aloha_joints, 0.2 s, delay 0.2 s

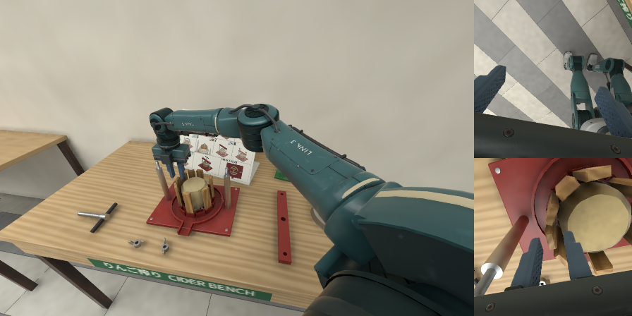R joints 94 14 -106 47 -77 82 75, 622 -152 151, 1 0 -100, -70 -72 -1, 27. L joints 128 67 -93 106 -65 115 37, 364 327 391, -1 -1 -100, -15 -99 1, 110. Torso joints 404. Base. Head -35 34. Camera 102 -51 550, 68 -48 -56, -58 -82 0
[2.226, 1.161, -1.625, 1.858, -1.126, 2.009, 0.645, 1.00, 1.648, 0.252, -1.855, 0.817, -1.337, 1.424, 1.310, 0.25, 0.404, 0.000, 0.000, 0.000, -0.613, 0.594]

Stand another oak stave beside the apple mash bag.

[2.224, 1.165, -1.627, 1.863, -1.129, 2.006, 0.645, 1.00, 1.726, 0.530, -1.881, 1.137, -1.355, 1.412, 1.206, 0.25, 0.406, 0.000, 0.000, 0.000, -0.613, 0.594]
